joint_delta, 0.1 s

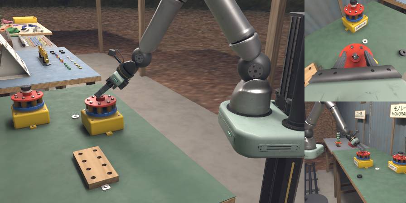R joints 14 27 5 125 7 -21 -7, 611 -101 153, 75 -14 -65, -18 -98 0, 56. Torso joints 524. Base. Camera 434 1013 527, -3 -94 -35, -100 3 0

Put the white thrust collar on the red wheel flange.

R486504469416518646488500
